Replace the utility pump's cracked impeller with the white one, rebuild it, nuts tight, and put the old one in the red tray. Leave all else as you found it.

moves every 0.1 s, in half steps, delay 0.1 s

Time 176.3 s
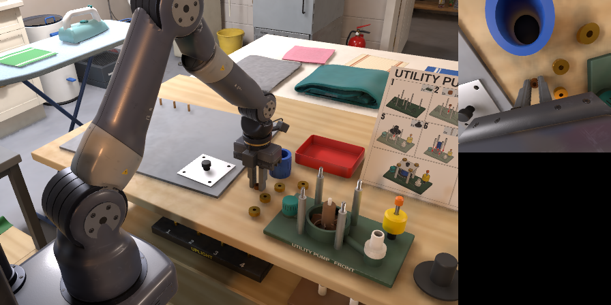C532 R512661468501600501583500444017e473538429

hold
hold
hold
R500486500
R500462500
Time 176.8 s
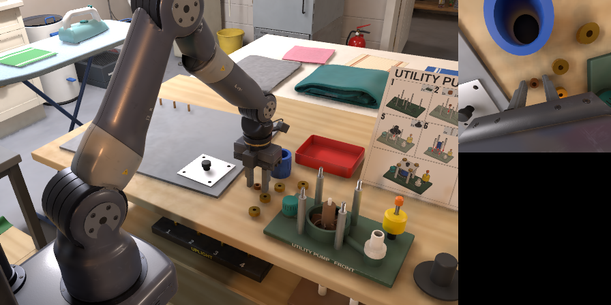C532 R512661468501600500583500444034e473538429

R505434491
R517418475
R534412460
R546412447
R551414436499500501512
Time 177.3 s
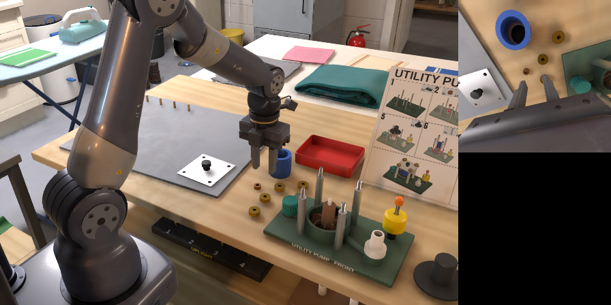C532 R517641462501600501583500444034e467531420

R555418431
R559430427499500499500
R566448419
R569466416
R571478414
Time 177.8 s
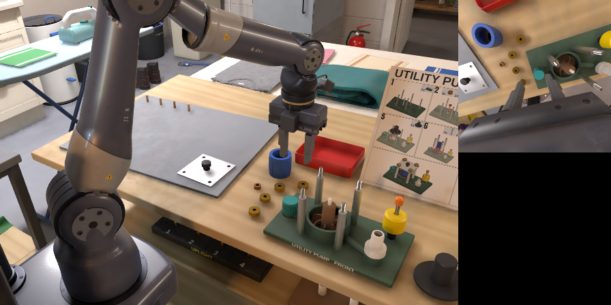C532 R533623442501600500583499444046e465527408

R563492422
R551506436
R535526456
R516548480
R505556494
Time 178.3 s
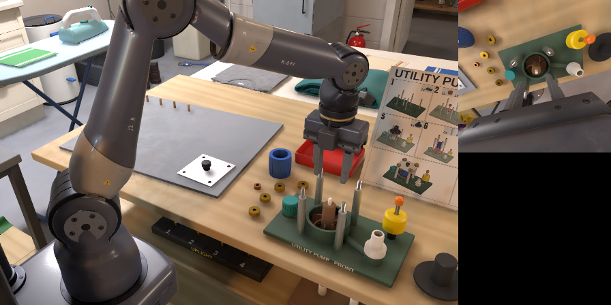C532 R547625425501600500583499444046e473529403

R500548497
R499532499
R499514499
hold
hold
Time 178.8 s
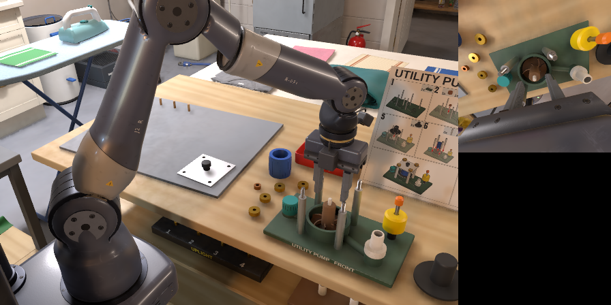C532 R548634425501600500583499444046e478532404

R499498501
hold
hold
R500498500
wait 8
R499500499
R500500497
hold
hold
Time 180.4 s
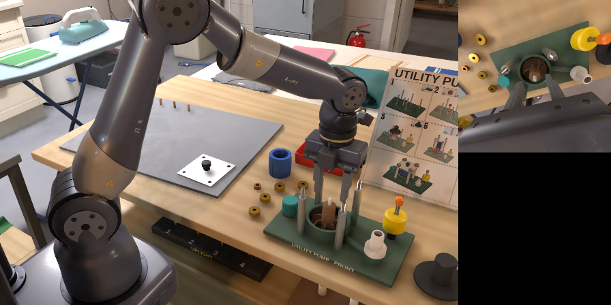C532 R548634425501600500583499444046e478532404

hold
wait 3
R497520500
R497540500
R499546501
R500542500
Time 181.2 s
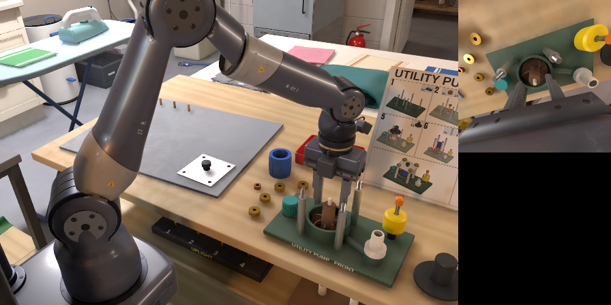C532 R548640425501600500583499444046e480533405

R499536499
R499524499
hold
R500502500
hold
